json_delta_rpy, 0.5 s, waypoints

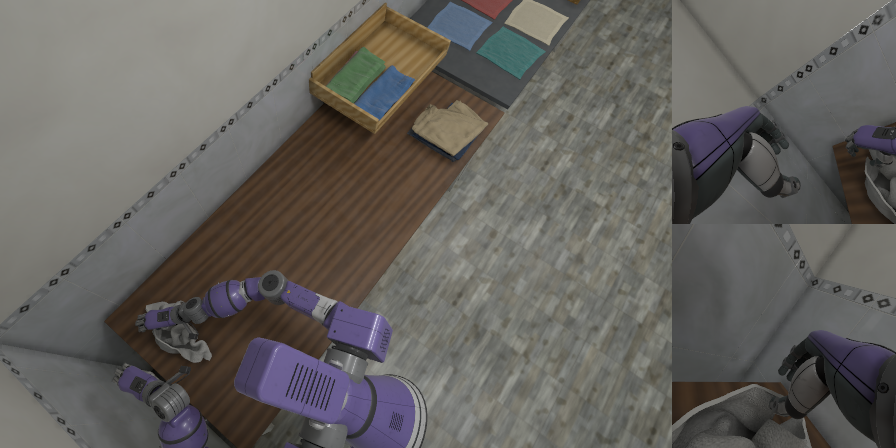R 764 -10 97, 49 24 -84, 75 38 54, 33, tips 15 23 124, 21 72 125, 4 71 125, -13 72 121. L 635 124 312, 41 -2 -91, -91 4 -41, 44, tips 15 -17 124, 21 -76 125, 4 -76 125, -12 -77 122. Base. Camera 82 20 1583, 11 -39 -91, -95 -32 2

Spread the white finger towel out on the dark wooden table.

{"right": {"position": {"x": 0.6, "y": 0.3, "z": -16.7}, "rotation": {"roll": -3.1, "pitch": 6.4, "yaw": 1.8}, "thumb": {"thumb_x": 0.1, "thumb_y": -0.3, "thumb_z": 0.1}, "index": {"index_x": 0.0, "index_y": 0.3, "index_z": 0.1}, "middle": {"middle_x": -0.1, "middle_y": -0.2, "middle_z": -0.4}}, "left": {"thumb": {"thumb_x": 0.0, "thumb_y": 0.5, "thumb_z": 0.1}, "middle": {"middle_x": 0.0, "middle_y": -0.8, "middle_z": 0.4}, "ring": {"ring_x": 0.0, "ring_y": 0.2, "ring_z": -0.1}}, "base": {"forward": -0.2, "left": -0.1, "turn_left": 0.0}}
